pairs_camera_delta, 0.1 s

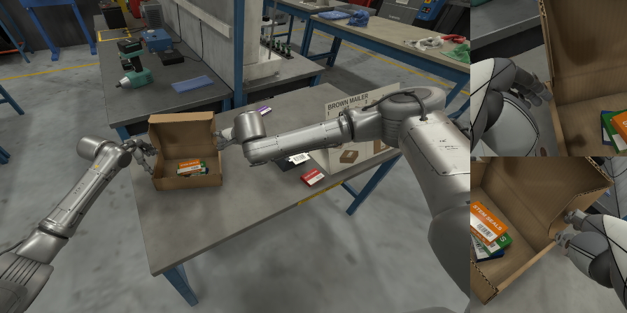R -23 -3 767, 0 69 72, -44 -65 62, 39, tips 30 105 101, 28 154 104, 5 165 110, -19 156 105. L -325 18 823, 43 58 69, 22 67 -71, 89, tips 10 2 134, 25 -102 136, 6 -104 135, -11 -106 131. Base. Head -8 46. Camera 700, 0 -69 -72

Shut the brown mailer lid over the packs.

R: position x=-22 y=+0 z=+0 rotation rx=-0.1 ry=+0.6 rz=+0.6 grip=+1 thumb thumb_x=+0 thumb_y=+0 thumb_z=+0 index index_x=+1 index_y=+0 index_z=+0 middle middle_x=+0 middle_y=+0 middle_z=+0 ring ring_x=+0 ring_y=+0 ring_z=+0 | L: position x=+2 y=+5 z=+5 rotation rx=+0.2 ry=+0.0 rz=+0.0 grip=+1 thumb thumb_x=+0 thumb_y=-1 thumb_z=+0 index index_x=+0 index_y=-2 index_z=-1 middle middle_x=+0 middle_y=+0 middle_z=+0 ring ring_x=+0 ring_y=+0 ring_z=+0
